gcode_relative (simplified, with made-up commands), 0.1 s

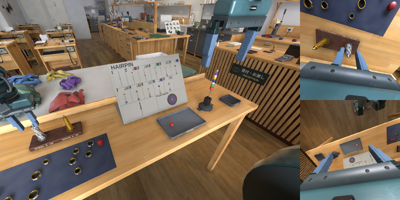R 348 -332 371, 0 0 -100, 0 100 0, 110. L 584 280 119, 1 0 -100, -15 99 0, 34. Base. Camera 111 -32 475, 76 -29 -59, -36 -93 0

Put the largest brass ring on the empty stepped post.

T2 G91 G1 X-19.9 Y-2.5 Z-4.5
